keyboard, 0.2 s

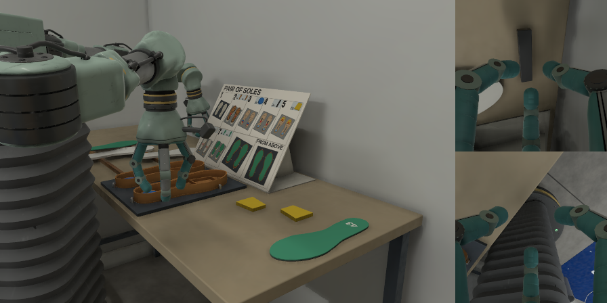R -122 247 670, -1 100 0, -74 -1 -68, 56, tips 0 -36 147, 31 18 147, -31 18 147. L -99 313 1488, 19 97 13, 42 -20 88, 29, tips 0 23 146, 20 -11 147, -20 -11 147. Base. Camera 1176, 0 26 97, 100 1 0

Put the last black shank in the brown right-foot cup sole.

R> x1 L> f6 e13 j4
